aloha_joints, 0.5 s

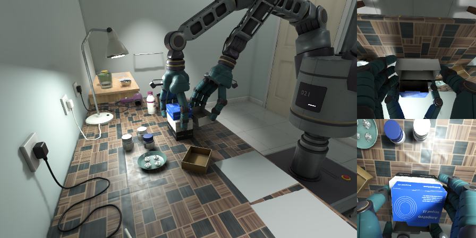R joints -15 75 -28 48 8 59 88, 916 -110 88, 3 0 -100, 7 -100 0, 145, tips 0 -91 231, 37 78 235, 0 82 234, -37 79 234. L joints -19 59 8 102 -93 35 15, 761 -106 105, 46 2 -89, -3 100 0, 136, tips 0 87 231, 37 -73 235, 0 -78 234, -37 -74 234. Torso joints 111. Camera 1160 661 453, -28 -86 -42, -94 33 -4
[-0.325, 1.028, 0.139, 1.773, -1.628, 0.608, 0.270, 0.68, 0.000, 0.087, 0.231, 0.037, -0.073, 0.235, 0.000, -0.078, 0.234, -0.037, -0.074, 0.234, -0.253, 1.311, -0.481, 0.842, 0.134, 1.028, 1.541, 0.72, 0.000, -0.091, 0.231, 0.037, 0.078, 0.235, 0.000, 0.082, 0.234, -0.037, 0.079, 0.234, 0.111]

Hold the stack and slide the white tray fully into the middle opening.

[-0.381, 1.077, 0.084, 1.885, -2.087, 0.723, 0.740, 0.60, 0.000, 0.084, 0.232, 0.037, -0.073, 0.235, 0.000, -0.071, 0.234, -0.037, -0.074, 0.234, -0.252, 1.312, -0.481, 0.840, 0.134, 1.029, 1.540, 0.64, 0.000, -0.088, 0.232, 0.037, 0.078, 0.235, 0.000, 0.078, 0.235, -0.037, 0.077, 0.234, 0.111]
